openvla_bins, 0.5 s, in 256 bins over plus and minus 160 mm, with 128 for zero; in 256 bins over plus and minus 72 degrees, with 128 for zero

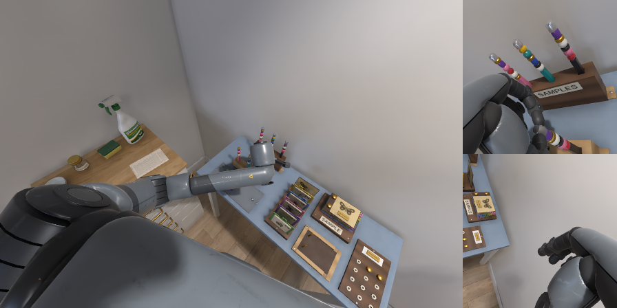R 708 230 73, 1 80 60, 13 -59 80, 96, tips 17 -13 122, 29 106 123, 6 107 125, -18 107 121. L 133 36 728, -2 60 80, -21 78 -59, 2, tips 17 -32 106, 25 -56 107, 6 -44 72, -13 -40 64. Base. Head 22 53. Camera 1559, 0 -60 -80

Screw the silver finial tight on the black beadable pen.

128 128 128 128 128 128 255 128 128 128 128 128 128 128 128 128 128 128 128 132 128 128 128 189 210 1 128 126 128 128 129 128 128 128 124 128 128 124 128 128 128 128 128
